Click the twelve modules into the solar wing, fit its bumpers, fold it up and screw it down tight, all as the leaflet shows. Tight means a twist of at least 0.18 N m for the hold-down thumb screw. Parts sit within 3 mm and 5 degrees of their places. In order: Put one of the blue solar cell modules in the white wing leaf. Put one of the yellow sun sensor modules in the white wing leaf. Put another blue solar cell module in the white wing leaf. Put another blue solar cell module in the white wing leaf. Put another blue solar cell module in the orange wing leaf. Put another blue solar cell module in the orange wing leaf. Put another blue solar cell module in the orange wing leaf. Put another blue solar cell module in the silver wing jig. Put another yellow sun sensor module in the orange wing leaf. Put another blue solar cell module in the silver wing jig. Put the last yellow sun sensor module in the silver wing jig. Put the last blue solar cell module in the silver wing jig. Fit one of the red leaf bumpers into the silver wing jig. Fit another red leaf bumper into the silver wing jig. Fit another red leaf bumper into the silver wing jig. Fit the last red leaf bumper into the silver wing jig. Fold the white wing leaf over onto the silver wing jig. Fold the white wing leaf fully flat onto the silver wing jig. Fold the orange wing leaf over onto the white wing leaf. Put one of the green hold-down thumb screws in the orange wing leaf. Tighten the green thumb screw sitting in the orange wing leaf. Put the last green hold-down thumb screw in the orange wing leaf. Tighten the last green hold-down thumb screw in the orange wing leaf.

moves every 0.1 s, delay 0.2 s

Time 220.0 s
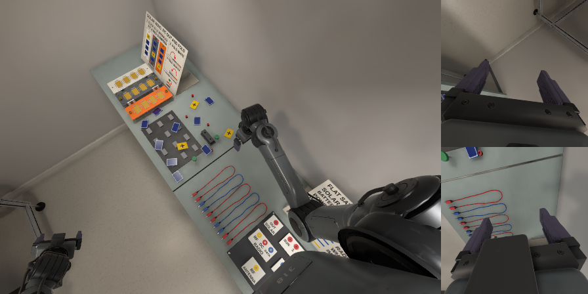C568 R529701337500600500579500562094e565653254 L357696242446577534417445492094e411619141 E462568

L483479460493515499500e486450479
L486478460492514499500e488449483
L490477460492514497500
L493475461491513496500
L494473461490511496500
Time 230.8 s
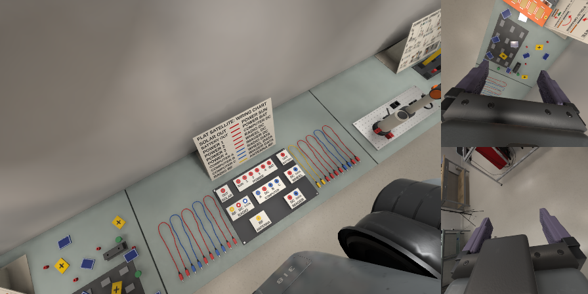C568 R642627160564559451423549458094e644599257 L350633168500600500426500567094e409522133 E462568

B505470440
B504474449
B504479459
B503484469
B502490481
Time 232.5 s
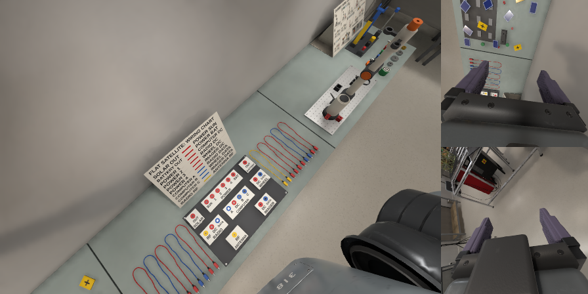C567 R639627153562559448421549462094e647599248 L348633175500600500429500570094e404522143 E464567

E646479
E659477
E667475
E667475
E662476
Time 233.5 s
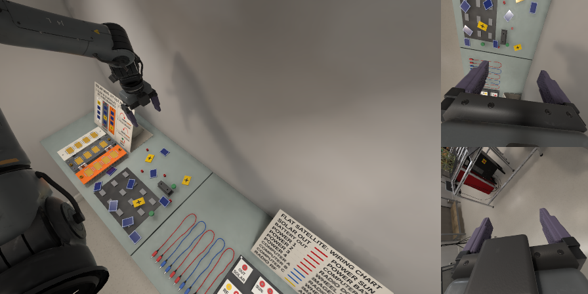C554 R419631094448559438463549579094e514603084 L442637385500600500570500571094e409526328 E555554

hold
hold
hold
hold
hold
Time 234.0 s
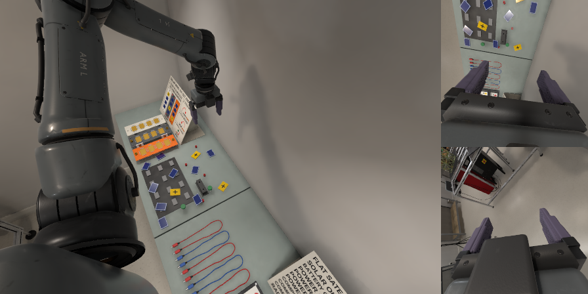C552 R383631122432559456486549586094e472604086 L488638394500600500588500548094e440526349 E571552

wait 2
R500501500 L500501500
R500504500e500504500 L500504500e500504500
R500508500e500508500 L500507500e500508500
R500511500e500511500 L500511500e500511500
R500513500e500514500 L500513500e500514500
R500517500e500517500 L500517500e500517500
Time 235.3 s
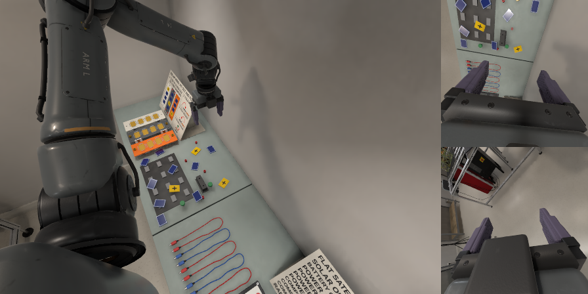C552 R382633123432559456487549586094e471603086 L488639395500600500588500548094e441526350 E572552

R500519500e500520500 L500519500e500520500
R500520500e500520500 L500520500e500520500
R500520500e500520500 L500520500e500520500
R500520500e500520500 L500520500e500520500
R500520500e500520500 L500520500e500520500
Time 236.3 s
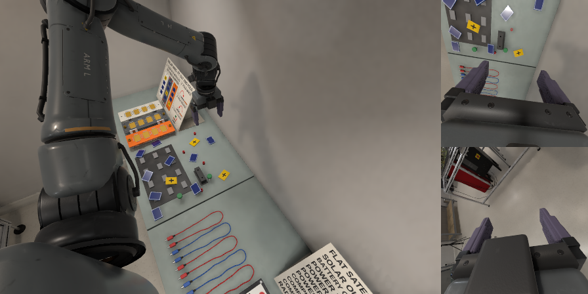C552 R382633123432559456487549586094e471603086 L488639394500600500588500548094e441526350 E572552

R500520500e499520500 L500520500e500520500
R500521500e499520500 L500521500e500521500
R500521500e500521500 L500521500e500521500
R500520500e500521500 L500520500e500520500
R500521500e500521500 L500521500e500521500
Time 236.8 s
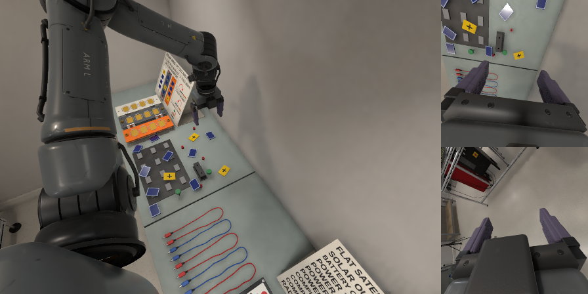C552 R382633123432559456487549586094e471603086 L488639394500600500588500548094e441526350 E572552

R500521500e500521500 L500521500e500521500
R500521500e500521500 L500521500e500521500
R500520500e500521500 L500520500e500520500
R500521500e500521500 L500521500e500521500
R500521500e500521500 L500521500e500521500
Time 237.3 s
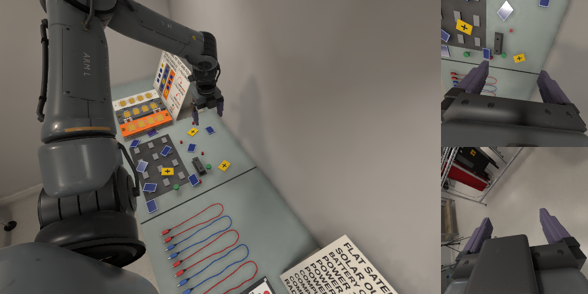C552 R382633123432559456487549586094e471603086 L488639395500600500588500548094e441526350 E572552

R500521500e500521500 L500522500e500522500
R500521500e500521500 L500521500e500521500
R500521500e500521500 L500520500e500521500
R500521500e500521500 L500521500e500521500
R500520500e500521500 L500521500e500521500
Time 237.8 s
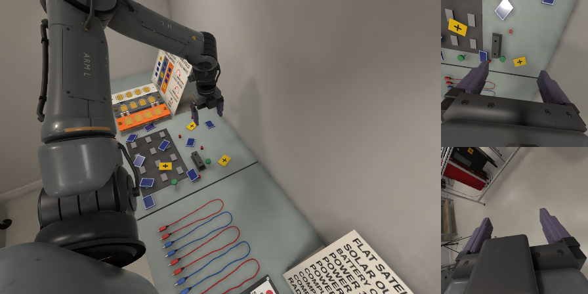C552 R382633123432559456487549586094e471603086 L488639394500600500588500548094e441526350 E572552

R500520500e500520500 L500520500e500520500
R500520500e500520500 L500519500e500519500
R500520500e500520500 L500520500e500520500
R500520500e500520500 L500521500e500521500
R500520500e500520500 L500521500e500521500
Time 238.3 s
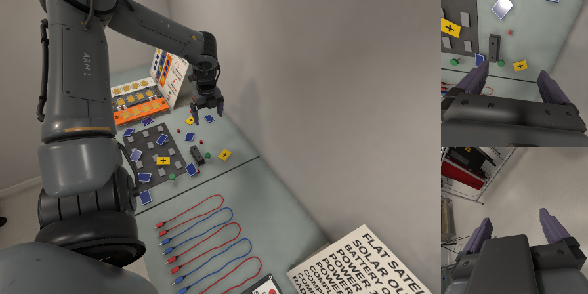C552 R382633123432559456487549586094e471603086 L488639395500600500588500548094e441526350 E572552

R500519500e500520500 L500519500e500520499
R500517500e499519499 L500516500e499518498
R500513500e499516499 L500513500e499515498
R500510500e500512500 L500510500e500511499
R500506500e500507500 L500506500e500506500
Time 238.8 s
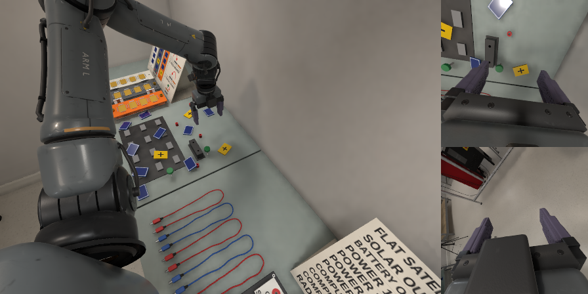C552 R382632123432559456487549586094e471603086 L488638395500600501588500548094e441526350 E571552

hold
hold
R500501500
hold
hold
L493502495500506500460
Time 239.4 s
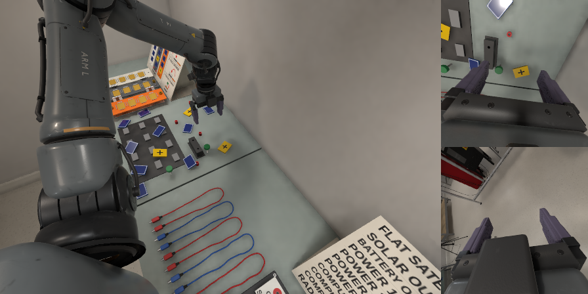C552 R382631123432559456487549586094e471604086 L488638395500600500588500548094e441526350 E572552

L484504490500514500460
L475505485500522500460
L469506481500527500464
L467507479500530500500
L467507480500531500500
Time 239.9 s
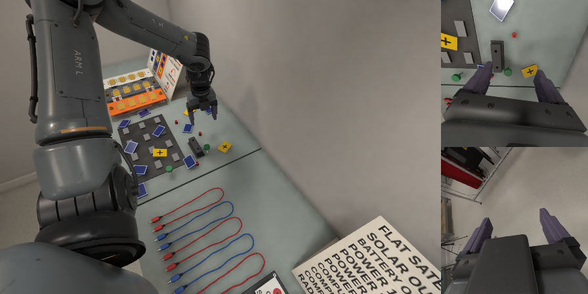C552 R382631123432559456487549586094e471604086 L482639391500600501596500529072e437524347 E572552

L469506482500532500500
L472506483500532501500
L472506482500532501500e500488488
L471507482499532500500e492492489
L469508481499531500500e484497490
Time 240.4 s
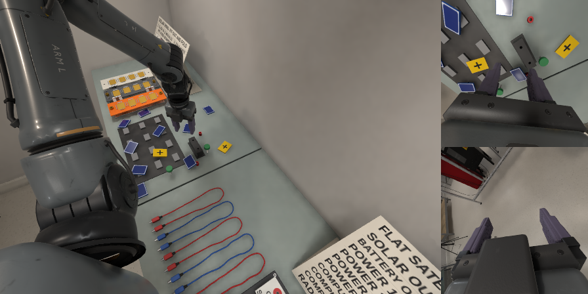C552 R382631122432559456487549586094e471604086 L465642380500600501596500471051e432516339 E572552

L467508480500531500500
L465509478500532500500
L464510477500532500500
L462511476500532500500
L460511476500532500500
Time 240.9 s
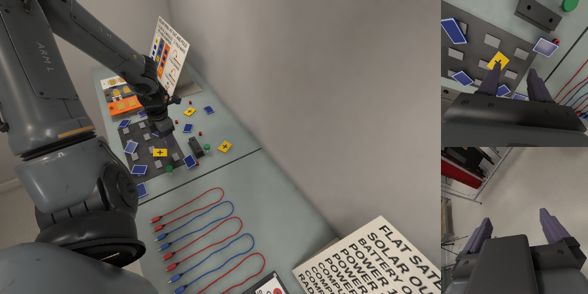C552 R382631122432559456487549586094e471603086 L447646369500600501562500422051e427512333 E572552

L459511475500531501500
L461511476500529501500e503499501
L469508481499523500500e504501503
L478505487499516500500
L489503493500508500500
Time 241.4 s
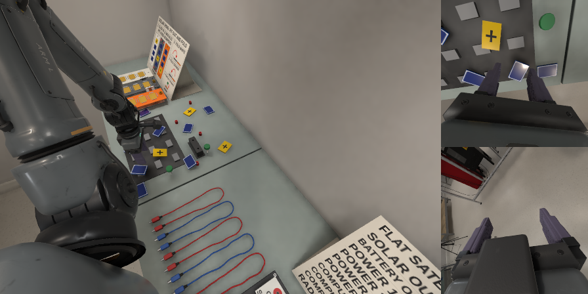C552 R382631122432559456487549586094e471603086 L426653356500600501508501400051e425511331 E572552

hold
hold
hold
L500508500
L501516500
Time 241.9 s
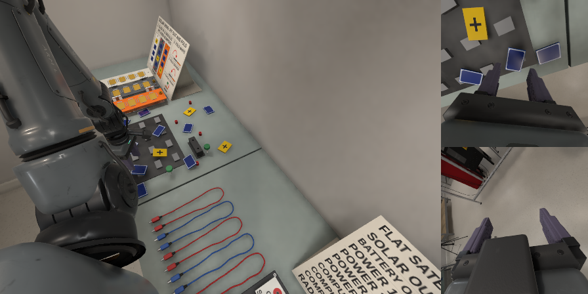C552 R382631122432559456487549586094e471604086 L420654352500600501494501400051e425511331 E572552

L501519500
L501519500
L501517500
L500515500
L500512500
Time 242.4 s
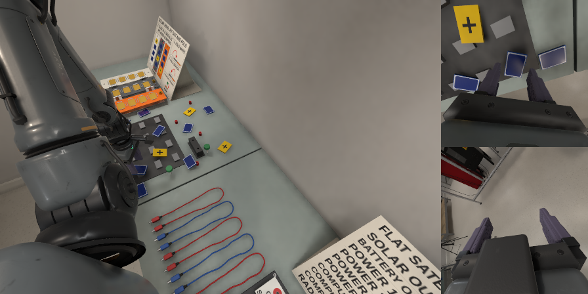C552 R382631123432559456487549586094e471604086 L420662352500600500494500400051e423517337 E571552

L500509500
L500505500
hold
hold
L500500500499500500486
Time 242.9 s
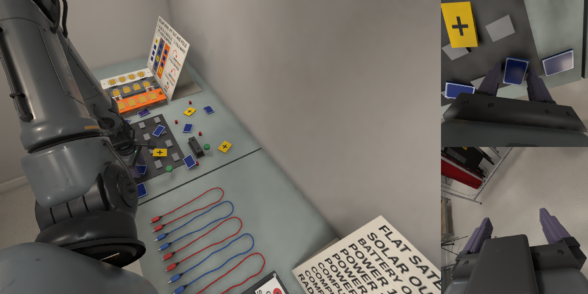C552 R382631123432559456487549586094e471604086 L421668352500600500494500400051e422523341 E572552

hold
hold
hold
hold
hold
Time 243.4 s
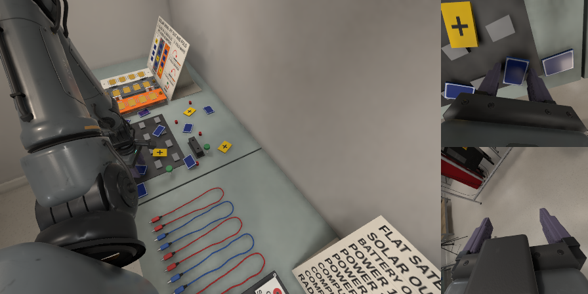C552 R382631123432559456487549586094e471604086 L421668352500600500494500400044e422523341 E572552

hold
L500500500500500500497
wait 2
L499489500
L499478502500499500500
L495476511500492500500
L491480521500483500500
L486485534500476500500
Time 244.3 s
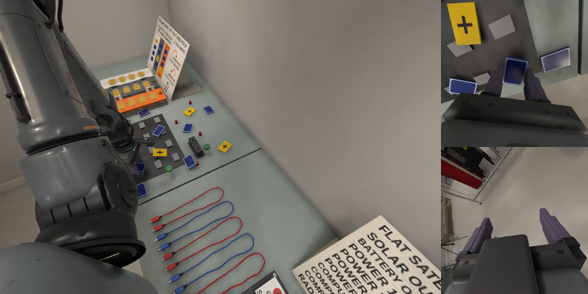C552 R382631122432559456487549586094e471604086 L420663353500600500494500400039e423519338 E571552

L481490543500471500500
L480493546500468501500
L480494546501468501500
L481495545501468500500
L480495545500468500500
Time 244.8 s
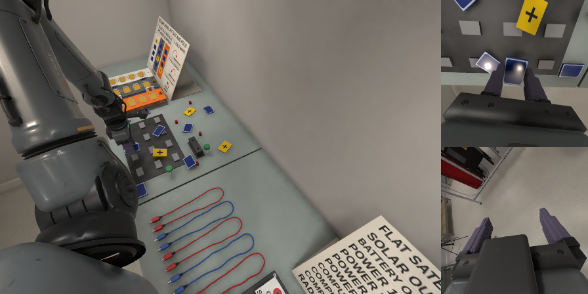C552 R382631123432559456487549586094e471604086 L413656369500600500534500406039e421518336 E571552

L480495545500468500500
L480495545501469500500e488522510
L480495547501469501500e490525512
L479496548500469501500
L479497548500469500500
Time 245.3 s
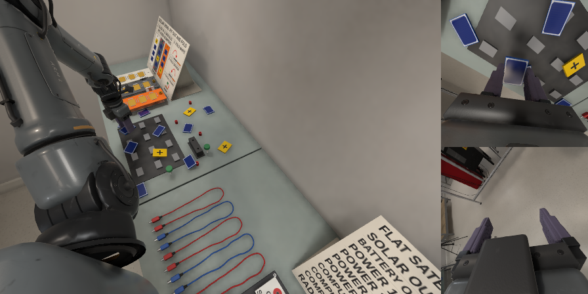C552 R382631123432559456487549586094e471604086 L401653396500600500585500448039e415528341 E572552

L480497547501468500500
L480499544501469501500
L482501539501471501500
L487502530501477501500
L491502520501484501500
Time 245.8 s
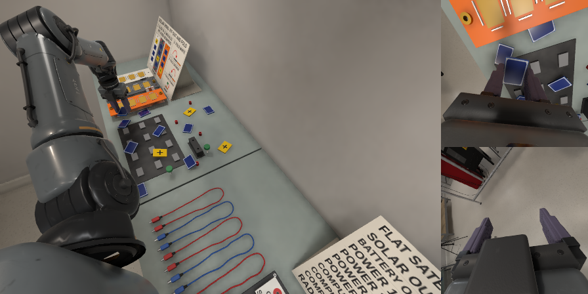C552 R382631123432559456487549586094e471604086 L390651422500600499600500505039e415548351 E572552

L495501510501492501500
hold
hold
hold
L500500500500500500500
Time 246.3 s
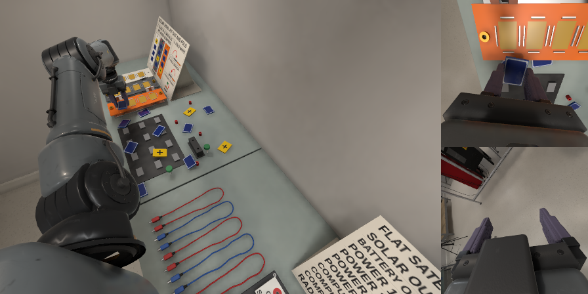C552 R382631123432559456487549586094e471604086 L386652431500600500595500531039e418561356 E571552

B500501500
B502506502
B506514506
B511525509
B516535512
B519543515
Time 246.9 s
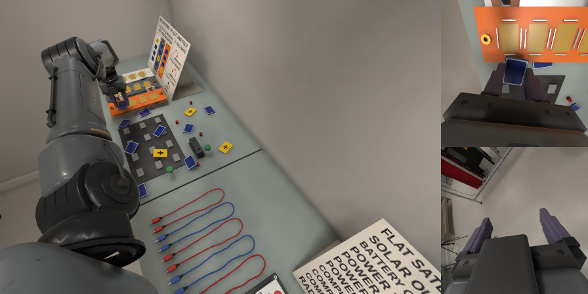C552 R382631122432559456487549586094e471604087 L386652431499600500595501531039e418561357 E572552

B522550518
B524555520
B525558522
B526560522
B526560522
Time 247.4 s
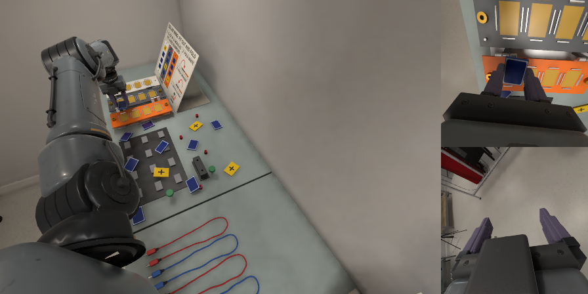C552 R382631122432559456487549586094e471604086 L386652431500600500595500531039e418561356 E571552

B525557521
B523553519
B521547517
B517540514
B514531511
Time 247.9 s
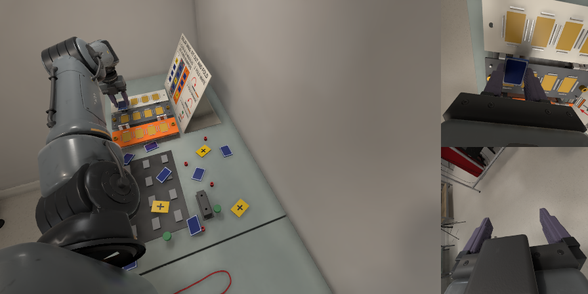C552 R382632123432559456487549586094e471604086 L386651431500600500595500531039e418561356 E571552

B508521508
B502511505
hold
hold
hold
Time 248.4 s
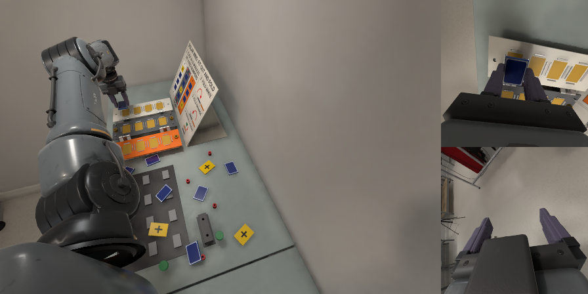C551 R383632123432559456487549586094e471604086 L386651431500600500595500531039e417561356 E571552

hold
hold
hold
hold
hold
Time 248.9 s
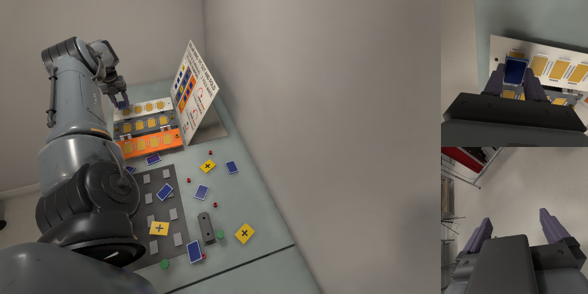C552 R382631123432559456487549586094e471604086 L386652431499600500595500531039e418561356 E571552

hold
hold
L500500500500500500490
L500500500500500500490
L500500500500500500490
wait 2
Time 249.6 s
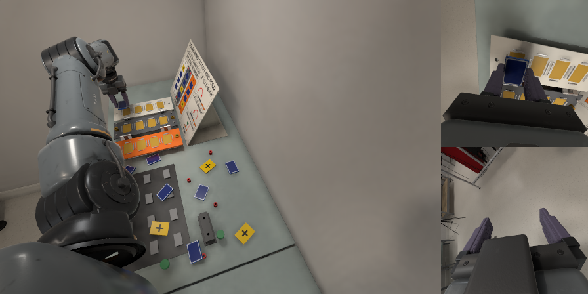C552 R382631123432559456487549586094e471604086 L386652431499600500595500531039e418561356 E572552

hold
L500504500
L501511501
L502515501
L502516501
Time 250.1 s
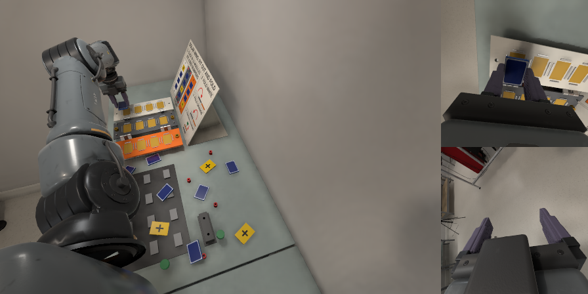C552 R382631123432559456487549586094e471604086 L386652431499600500595500531039e418561356 E571552

L500514501
L500512500
L499509500
L500508500
L500507500
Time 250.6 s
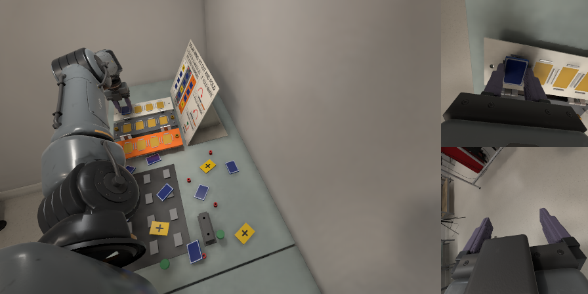C552 R382631123432559456487549586094e471604086 L387660431500600500595500531039e418567357 E572552

L501510500
L501511500
L500512500
hold
hold
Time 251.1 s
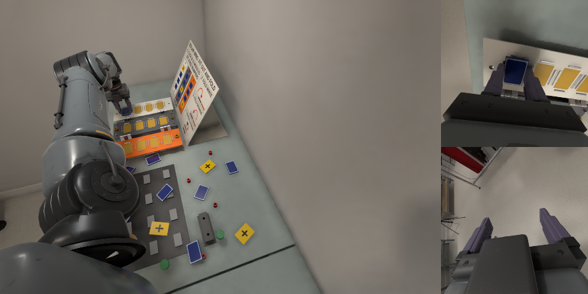C552 R382632123432559456487549586094e471604086 L386661431501600499595500531039e418569357 E571552

L500510500
L500507500
L500504500
L500502500
L500501500
hold
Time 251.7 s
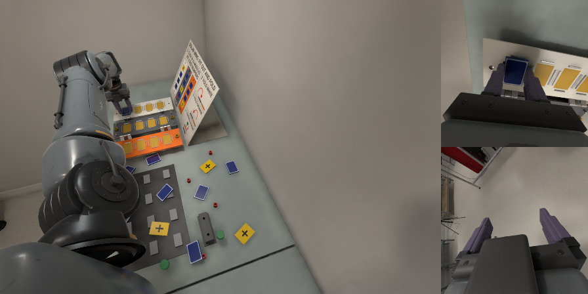C552 R382632123432559456487549586094e471604086 L387661431500600499595500531039e418568357 E571552

hold
L500501500500501501510
L500501500500501500507
hold
hold
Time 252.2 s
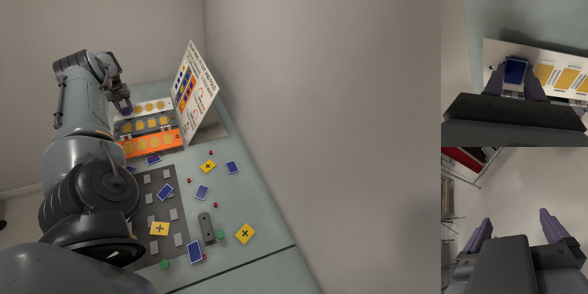C552 R382631123432559456487549586094e471604086 L387661431500600500595500531039e418568357 E572552

L499499500500500501500
L499491500
L501481498500500500505
L510477491500504500500
L522479483500508500500
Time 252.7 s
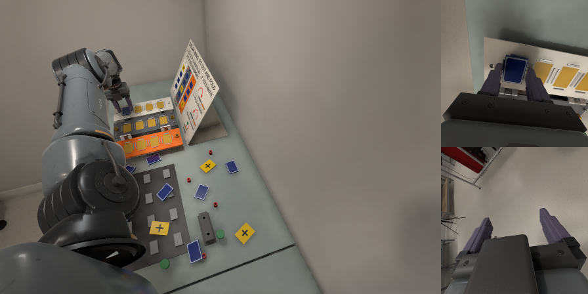C552 R382631122432559456487549586094e471604086 L387659431500600500595500531046e419567357 E572552

L533487474500510500500
L539495468500512500500
L541499466500513499500
L541499466499513499500
L540499467499513500500e496478486
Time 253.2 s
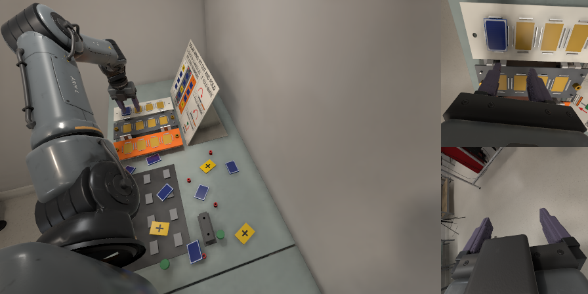C552 R382631123432559456487549586094e471604086 L402651419499600501599501514051e415545350 E572552

L540500466499513500500
L541500466499513499500
L541500466499513499500
L540500467500513500500
L540500467500512500500
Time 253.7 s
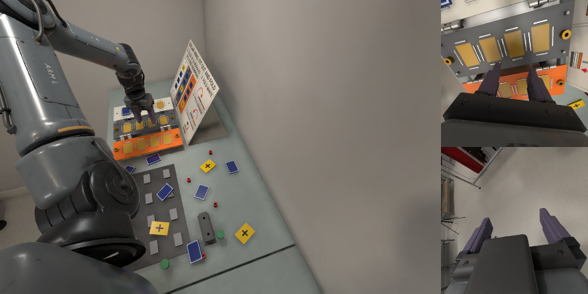C552 R382631122432559456487549586094e471603086 L424651400500600500599500488051e413531343 E572552

L541499467499512499500
L540499467499513499500
L540500467500513500500
L541500467500512500500
L542501468499512500500
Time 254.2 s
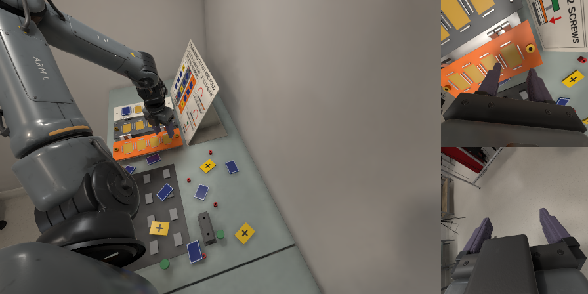C552 R382631123432559456487549586094e471604086 L446650382500600500594500465051e415525339 E571552

L543503470499512500500
L544505473500513500500
L545507475500514500500
L544510479499513500500
L542512483499512500500
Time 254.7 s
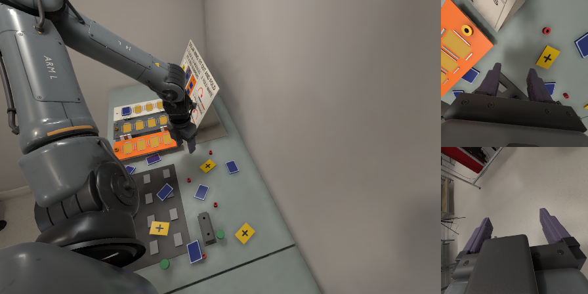C552 R382631123432559456487549586094e471604086 L468651367500600501584501446051e421527344 E572552

L532512488500509499500
L521511492500506499500
L510507497500503500500
hold
hold
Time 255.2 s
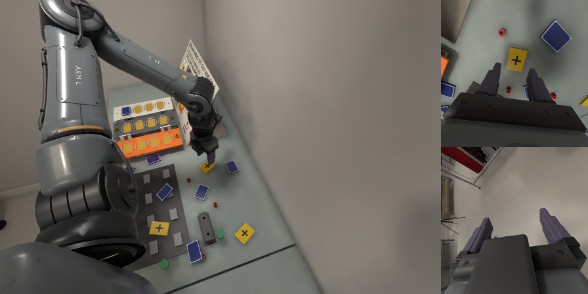C552 R382631123432559456487549586094e471604086 L487658358500600500571500430051e429540354 E572552

hold
L501508500500501500500
L501516499
L501519499500501500500
L500518500
L500516500
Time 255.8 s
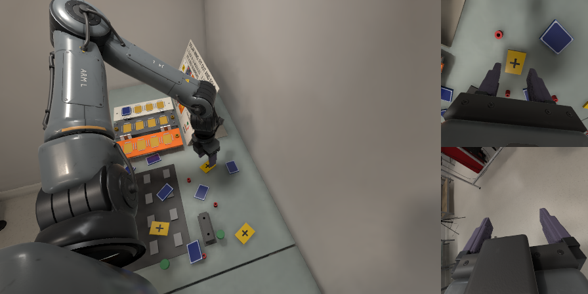C552 R382631123432559456487549586094e471604086 L488661359500600500570500429051e431545356 E572552

L500515500
L500512500
L500509500
L499505500
hold
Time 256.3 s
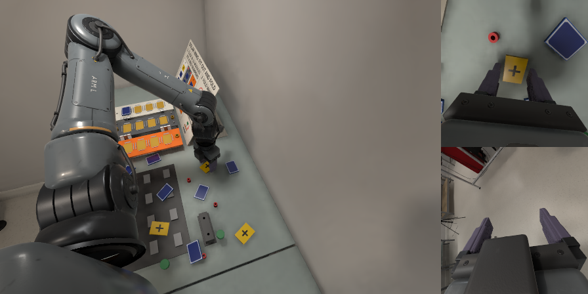C552 R382631123432559456487549586094e471604086 L488670358500600500570500429051e432552359 E572552

L500500500
L501500500500500500486
hold
L500500500
hold
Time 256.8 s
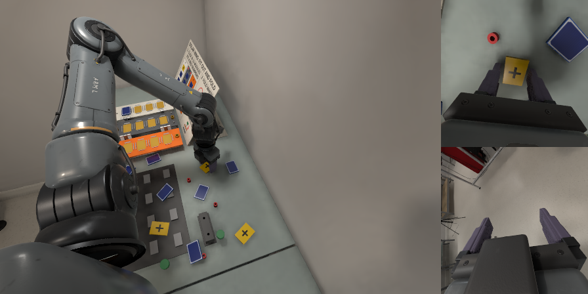C552 R382631123432559456487549586094e471604086 L488671359500600500570500429051e432553359 E572552

hold
hold
L500488500500500500497
L499477500
L496470502
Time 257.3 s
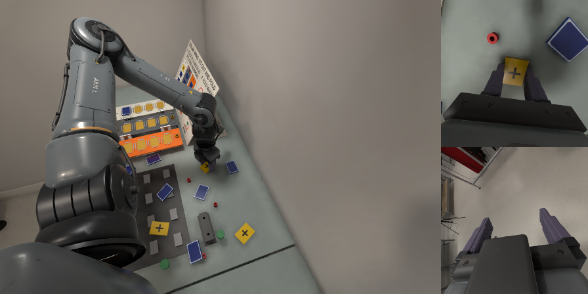C552 R382631123432559456487549586094e471604086 L488671358500600500570500429039e432553359 E572552

L491468504500498500500
L477471509500492500500
L464477514500487500500
L458483523500481500500
L458489531499477500500
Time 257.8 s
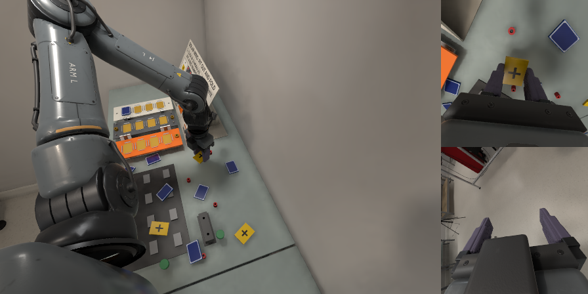C552 R382631122432559456487549586094e471604086 L483656361500600501574501432039e428537352 E572552

L462494538499479500500
L465496543500482500500
L468498546501485500500
L471499547501487500500
L472500548500488500500
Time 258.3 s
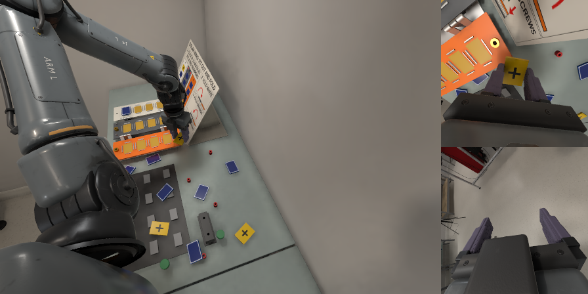C552 R382631122432559456487549586094e471603086 L461650378500600500593500464039e420528344 E572552

L473500548500488500500
L474501549500487501500
L474501549500486501500
L475501549501485500500
L475501549501484500500
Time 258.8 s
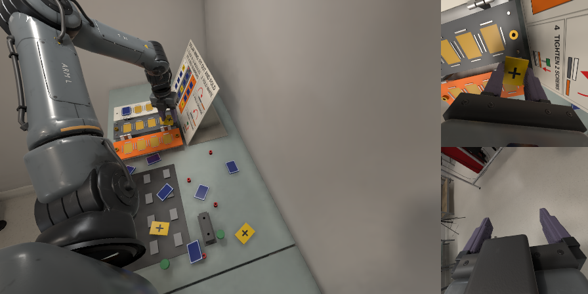C552 R382631123432559456487549586094e471604086 L446650405500600499599500488039e421534348 E572552

L476501547501485501500
L478500544501486501500
L483501536501489500500
L487503525501492500500
L490504519500493500500
